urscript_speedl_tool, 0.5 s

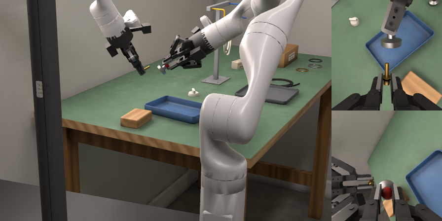R 23 416 1689, -79 56 25, 61 74 27, 16. L -79 429 1674, 46 84 29, 27 18 -95, 12. Camera 591, 0 32 95, 100 -1 0

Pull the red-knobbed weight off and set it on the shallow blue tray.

speedl(in_tool([-0.016, 0.071, 0.001, -0.62, -0.13, -0.27]), a=5) # right
rq_move(255) # right
speedl(in_tool([0.000, 0.000, 0.000, 0.00, 0.00, 0.00]), a=5) # left
rq_move(255) # left
